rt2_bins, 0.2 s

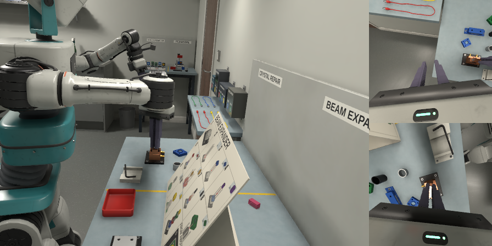R 423 59 69, 0 0 -100, -77 64 0, 9. L 437 330 213, 31 2 -95, 5 -100 0, 28. Base. Camera 208 -932 497, 30 90 -31, 95 -30 6

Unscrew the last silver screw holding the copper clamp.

0 128 128 128 128 128 129 218 128 128 128 128 128 128 200 128 128 128
